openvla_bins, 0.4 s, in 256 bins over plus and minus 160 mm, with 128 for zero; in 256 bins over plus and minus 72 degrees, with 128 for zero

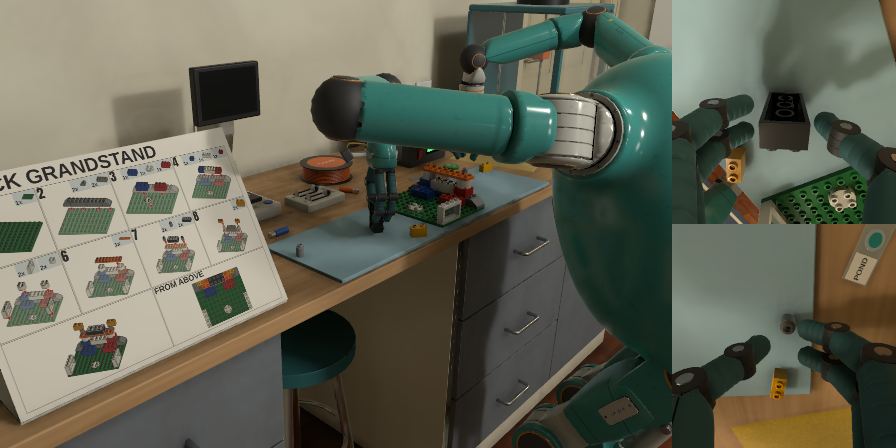R 335 -181 1596, 1 93 37, -72 -25 65, 20, tips 0 -19 146, 12 18 147, -12 18 147. L 83 -30 1264, -4 94 34, -25 -34 91, 45, tips 0 32 146, 12 -31 147, -12 -31 147. Base. Camera 494, 0 -93 -37

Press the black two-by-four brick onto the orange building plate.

128 128 128 128 128 128 41 128 128 128 128 128 128 128 128 128 130 128 129 116 109 173 91 128 128 128 128 128 128 128 128 128 128 128 128
